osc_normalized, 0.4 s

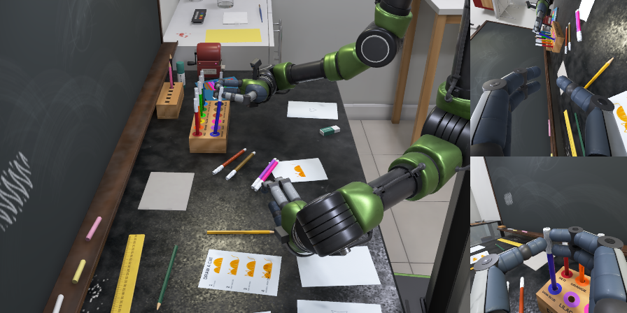R 546 -142 154, 69 70 20, 72 -70 -2, 4, tips 0 -11 129, 12 10 130, -12 10 130. L 377 262 143, 46 -87 -15, -13 10 -99, 22, tips 0 20 146, 12 -19 147, -12 -18 146. Base. Camera 326 1044 734, 13 -83 -54, -99 -14 -2

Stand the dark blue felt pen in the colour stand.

[0.001, 0.000, -0.032, 0.000, 0.000, 0.000, 1.00, 0.000, 0.000, 0.000, 0.000, 0.000, 0.000, 0.000, 0.000, 0.000, 0.000, 0.000, 0.000, 0.000, 0.000, 0.000, 0.66, 0.000, 0.000, 0.000, 0.000, 0.000, 0.000, 0.000, 0.000, 0.000, 0.000, 0.000, 0.000]
